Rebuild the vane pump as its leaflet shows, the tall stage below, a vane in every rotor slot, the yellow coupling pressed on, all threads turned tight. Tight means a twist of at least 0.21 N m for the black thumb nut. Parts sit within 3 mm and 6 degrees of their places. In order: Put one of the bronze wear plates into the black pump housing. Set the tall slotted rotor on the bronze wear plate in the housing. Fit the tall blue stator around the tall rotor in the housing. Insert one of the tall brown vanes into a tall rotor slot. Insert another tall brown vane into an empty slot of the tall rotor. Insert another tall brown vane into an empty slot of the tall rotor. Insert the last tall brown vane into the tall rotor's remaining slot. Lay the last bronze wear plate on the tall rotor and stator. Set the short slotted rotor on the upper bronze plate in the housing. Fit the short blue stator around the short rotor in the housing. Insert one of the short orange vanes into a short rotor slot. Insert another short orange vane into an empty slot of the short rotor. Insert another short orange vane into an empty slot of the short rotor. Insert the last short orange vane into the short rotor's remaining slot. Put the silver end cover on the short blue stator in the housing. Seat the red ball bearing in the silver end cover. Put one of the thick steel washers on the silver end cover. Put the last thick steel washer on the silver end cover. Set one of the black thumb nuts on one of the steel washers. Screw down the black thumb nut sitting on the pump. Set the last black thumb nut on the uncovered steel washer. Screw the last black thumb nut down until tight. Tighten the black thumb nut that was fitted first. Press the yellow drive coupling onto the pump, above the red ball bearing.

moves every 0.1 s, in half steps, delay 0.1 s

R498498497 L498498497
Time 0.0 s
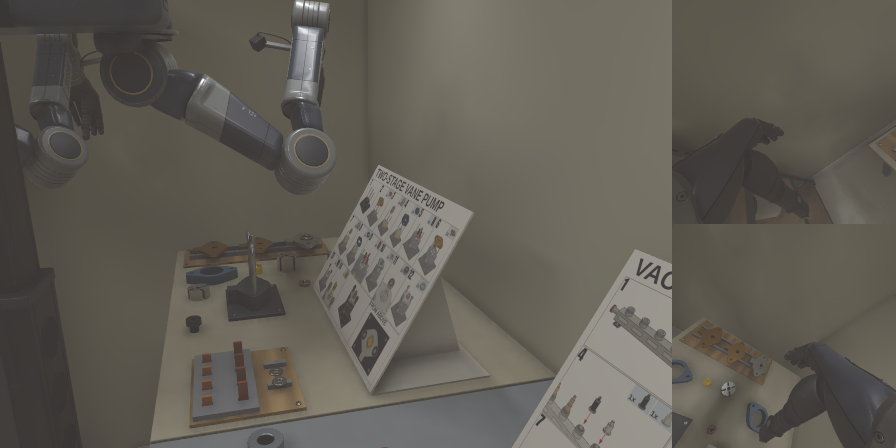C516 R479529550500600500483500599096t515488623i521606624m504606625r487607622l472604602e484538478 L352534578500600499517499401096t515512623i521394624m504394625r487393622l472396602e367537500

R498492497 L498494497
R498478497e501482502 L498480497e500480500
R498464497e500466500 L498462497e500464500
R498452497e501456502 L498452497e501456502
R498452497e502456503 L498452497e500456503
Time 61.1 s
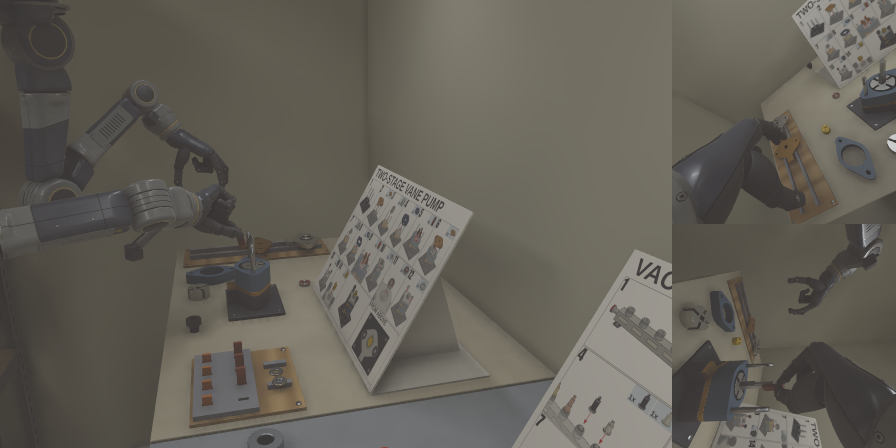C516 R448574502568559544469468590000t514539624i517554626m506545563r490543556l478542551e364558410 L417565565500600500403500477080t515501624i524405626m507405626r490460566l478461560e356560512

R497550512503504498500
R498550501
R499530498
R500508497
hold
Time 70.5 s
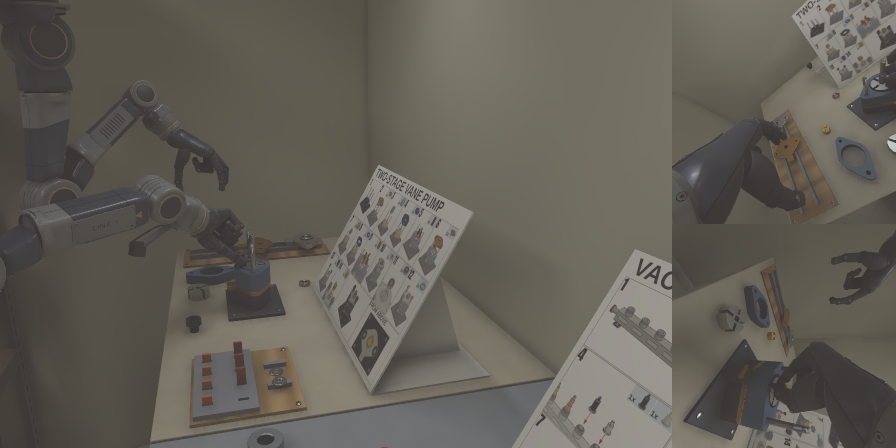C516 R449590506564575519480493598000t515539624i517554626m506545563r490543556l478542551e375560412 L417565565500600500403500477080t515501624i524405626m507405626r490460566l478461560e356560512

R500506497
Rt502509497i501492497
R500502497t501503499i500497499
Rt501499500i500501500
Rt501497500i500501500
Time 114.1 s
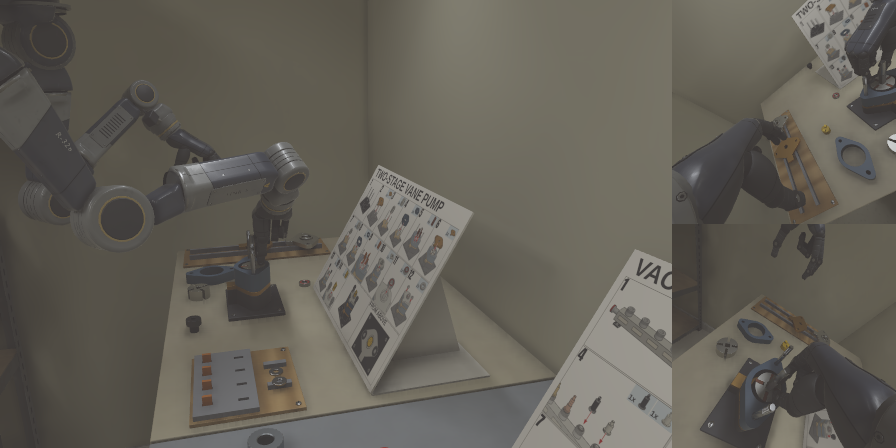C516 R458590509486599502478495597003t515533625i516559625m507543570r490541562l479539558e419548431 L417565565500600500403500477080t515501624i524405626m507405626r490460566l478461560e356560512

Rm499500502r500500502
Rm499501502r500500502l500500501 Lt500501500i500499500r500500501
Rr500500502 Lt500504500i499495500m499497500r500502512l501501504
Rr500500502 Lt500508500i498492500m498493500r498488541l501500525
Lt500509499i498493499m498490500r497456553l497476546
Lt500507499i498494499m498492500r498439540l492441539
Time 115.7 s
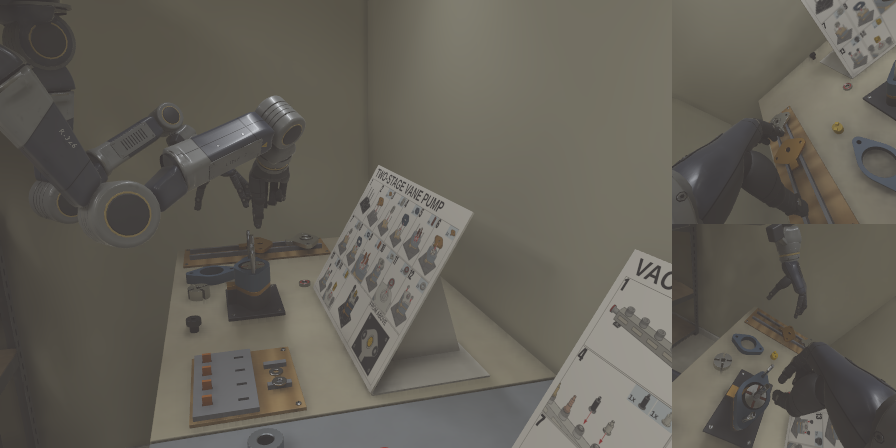C516 R458569507487599503483495598003t515534625i516560625m506544574r490541566l479539560e421547432 L428580575499600502402500478096t515510623i521396625m504396625r488395622l472396603e359560516

R489494403496546498500 L546560538506502501500t500499501m500501500r500501500
R490496397496550498500 L546560538504502499500t500498501i500501501m500501500r500502500l500501500
R490498397496550498500 L546562540504500499500m500501500
R490498397494550499500 L542558538506500501500e523496533
R490498397493550498500 L525534523
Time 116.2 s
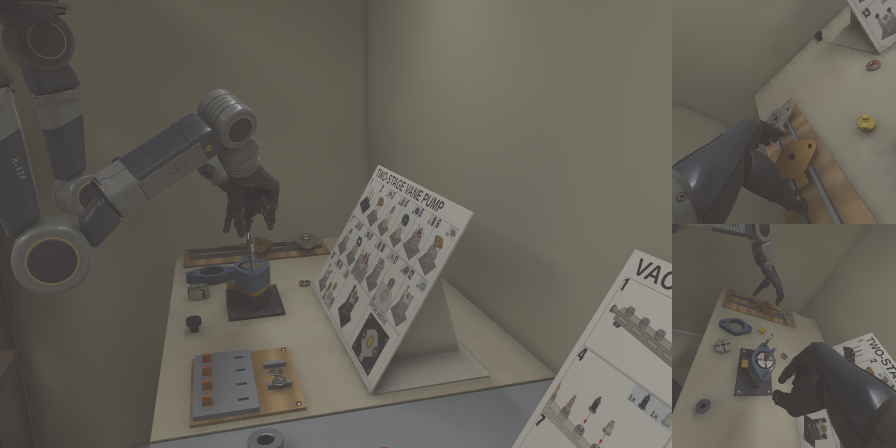C516 R456567480491599505528497596003t515534625i516559625m506544574r490541566l479539560e403557419 L442598586498600505402499480096t515509624i521397625m504397625r488397622l473401605e366560523

R490498397493550498500 L506510508503500498500
R488496396496550498500
R488496396496550498500
R490498397493550498500
R492498398493550498500
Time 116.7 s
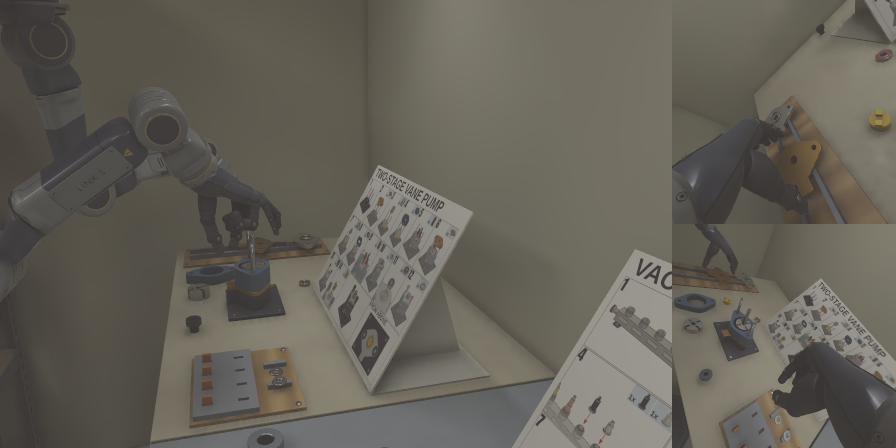C516 R453566452496600505570500572003t515534625i516559625m506544574r490541566l479539560e382560414 L444600588499600507402500480096t515509624i521398625m504397625r488397622l473402605e367559525

R492498398493550498500
R491498399493550498500
R488498399496550498500
R490498404496546498500
R493498442496528498500
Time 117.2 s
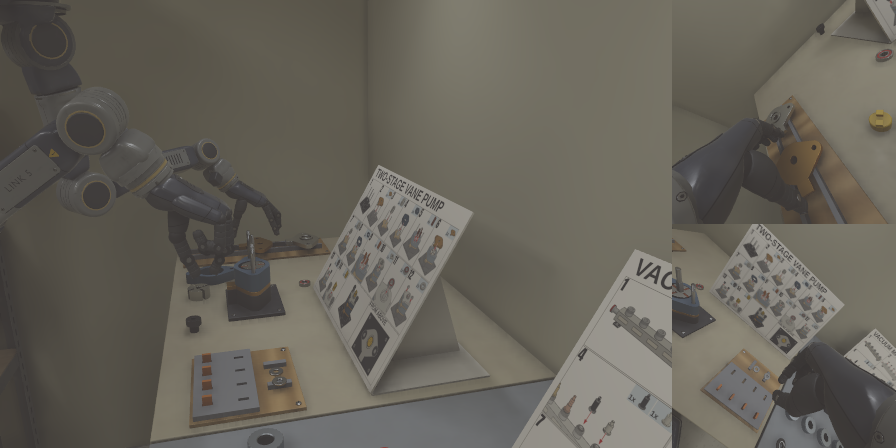C516 R451565424499600502595500531003t515534625i516559625m506544574r490541566l479539560e366558416 L444601588499600507402500480096t515509624i521398625m504397625r488397622l473402605e367559525

R498500481
hold
hold
R497500500500500500500
hold
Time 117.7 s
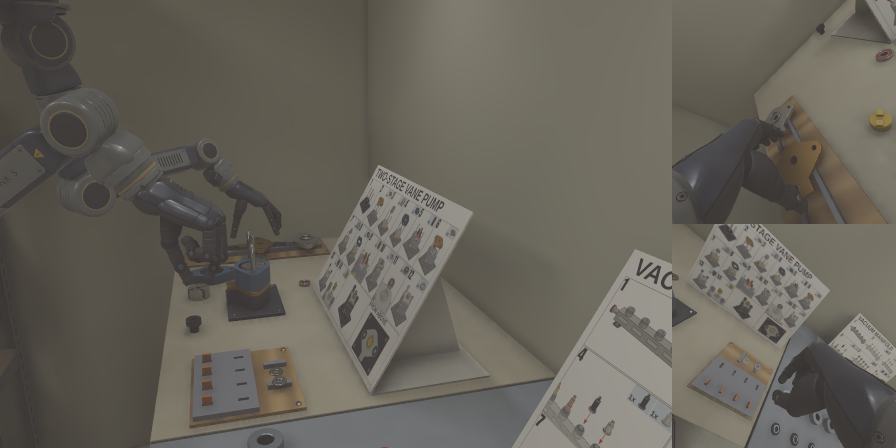C516 R451565419500600500597500523003t515534625i516559625m506544574r490541566l479539560e364558417 L444601588499600507402500480096t515509624i521398625m504397625r488397622l473402605e367559525

hold
hold
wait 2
R500500500
hold
hold
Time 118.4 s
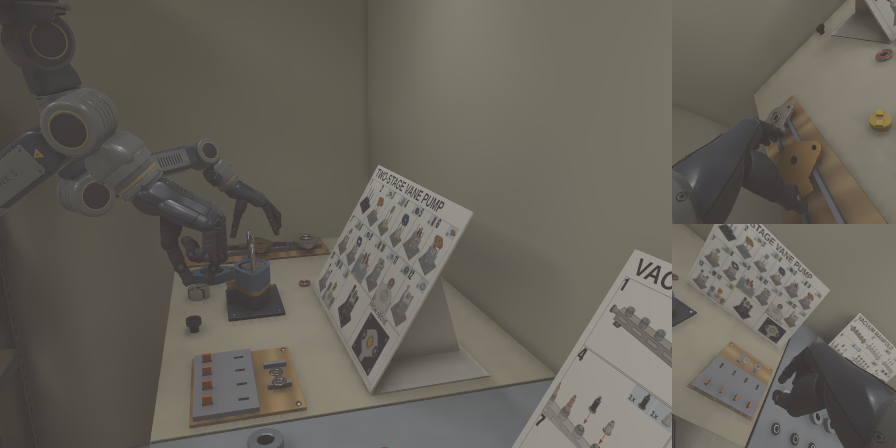C516 R451565419500600500597500523003t515534625i516559625m506544574r490541566l479539560e364558417 L444601588499600507402500480096t515509624i521398625m504397625r488397622l473402605e367559525

hold
L497518500
R497500500 L497536500
L497536500
L499528498
L499516498
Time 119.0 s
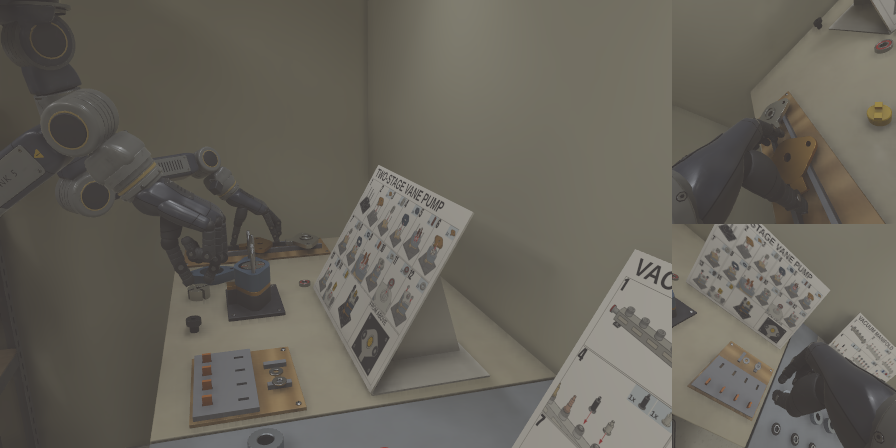C516 R451565419500600500597500523003t515534625i516559625m506544574r490541566l479539560e364558417 L444607588499600507402500480096t515509624i521398625m504397625r488397622l473402605e367559525

hold
hold
Lt500495500i500504500m500505500r500504500l499505502
Lt500488500i500512500m500512500r500511500
Lt500491500i500510500m500506500r500506500l500501501
Lt500490502i500504501r500504500
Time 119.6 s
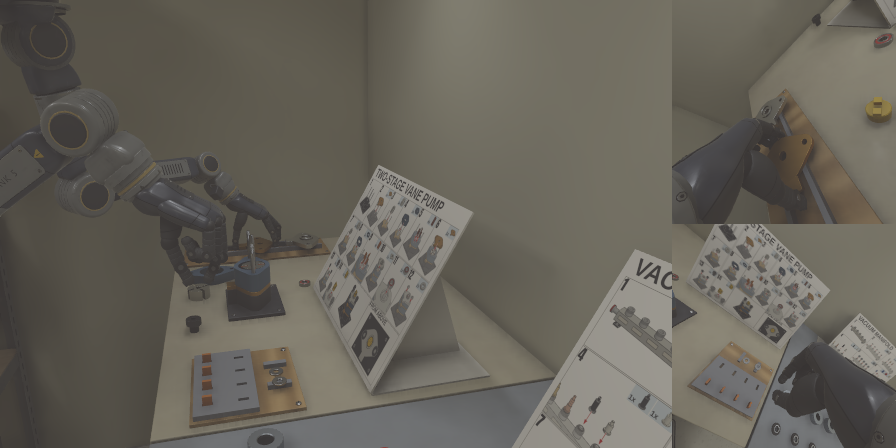C516 R451565419500600500597500523003t515534625i516559625m506544574r490541566l479539560e364558417 L444609588499600507402500480083t515503624i521404625m504404625r488405622l473409609e367559525

Lt501471501i499511502m500505500
Lt502452496i499522502m500511500
Lt502452494i499525501m500513500
Lt503453493i499528500m501516499r500502500l500501501
Li499529500
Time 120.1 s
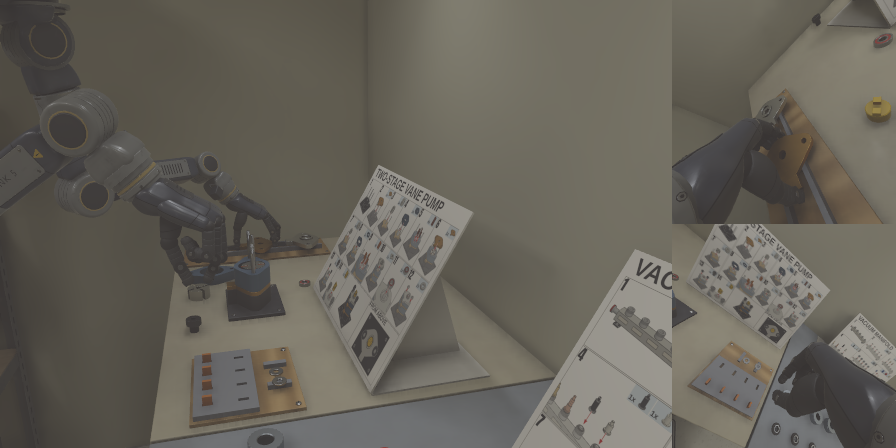C516 R451565419500600500597500523003t515534625i516559625m506544574r490541566l479539560e364558417 L444609588499600507402500480080t515498625i521403626m503402625r488406622l473405607e367559525

L500498500500500500500t503455493
hold
L499494498
L497476500
L499454496
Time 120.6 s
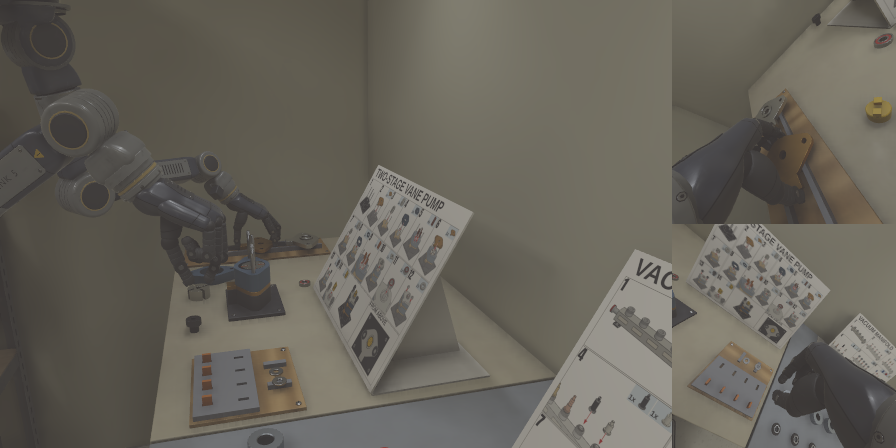C516 R451565419500600500597500523003t515534625i516559625m506544574r490541566l479539560e364558417 L444608588498600507402500480080t515498625i522403626m504403625r488407622l473408608e367559525

L501436474
L503428445
L505438421
L507452407
L510458402
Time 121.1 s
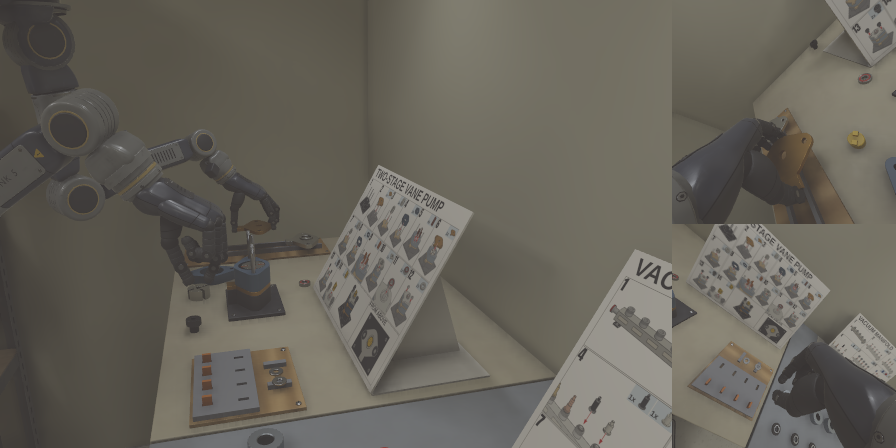C516 R451565419500600500597500523003t515534625i516559625m506544574r490541566l479539560e364558417 L445591572499600507402500480080t515498625i522403626m504403625r488407622l473408608e362560519

L509460403
L508460401
L508460401
L507460404
L507460404
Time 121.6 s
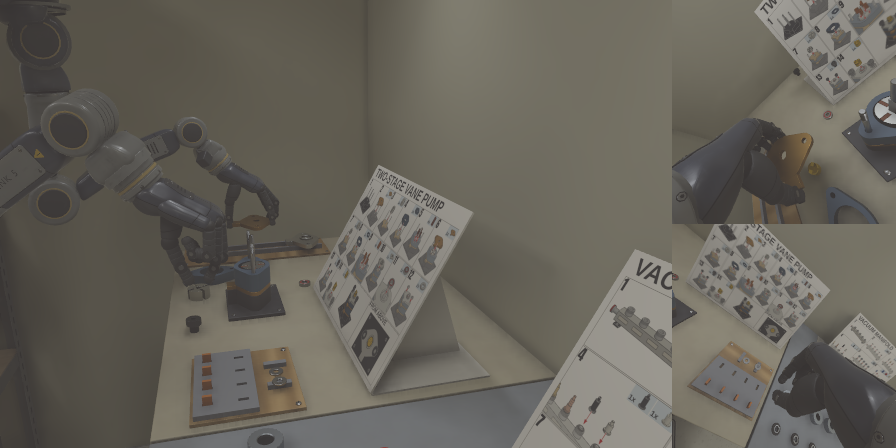C516 R451565419500600500597500523003t515534625i516559625m506544574r490541566l479539560e364558417 L448582548499600507402500480080t516498625i522403626m504403625r488407622l473408608e356560516

L508460401
L508460401498502501500
L507460404
L508460406
L508472408
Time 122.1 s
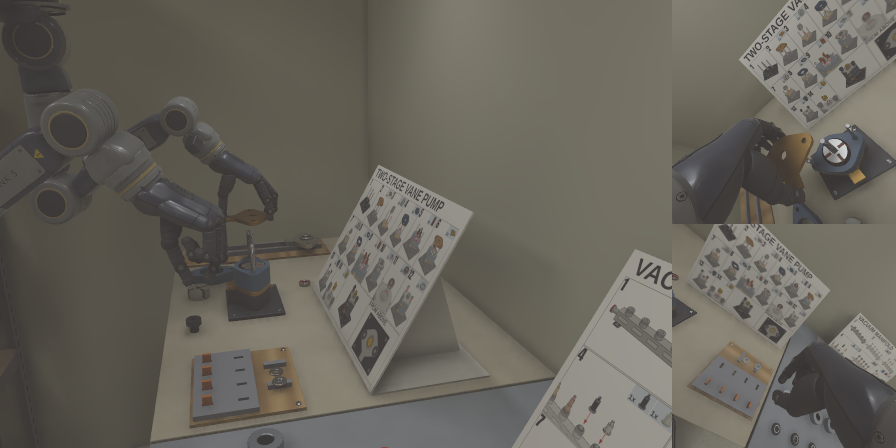C516 R451565419500600500597500523003t515534625i516559625m506544574r490541566l479539560e364558417 L450572521498600507402500480080t516498625i522403626m504403625r488407622l473408608e358560519

L507488420
L501516452
L498536484
L496528498
L497508502
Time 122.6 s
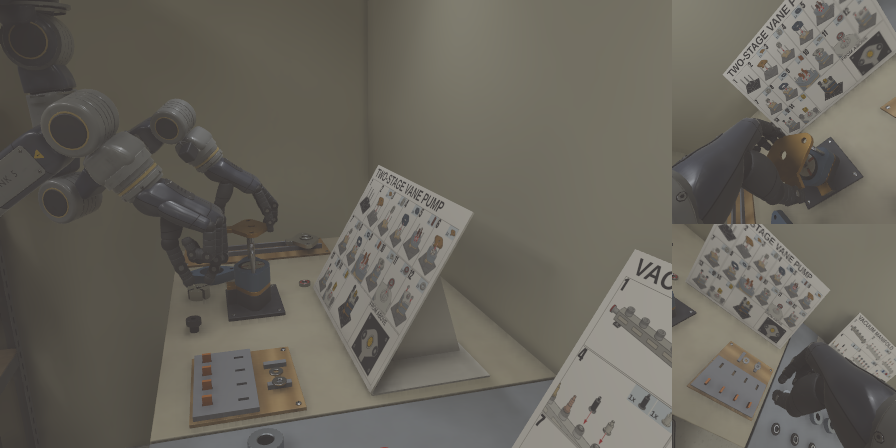C516 R451565419500600500597500523003t515534625i516559625m506544574r490541566l479539560e364558417 L452574506498600507402500480080t516498625i522403626m504403625r488407622l473408608e362560520

L498498501
hold
hold
hold
hold
L497500502
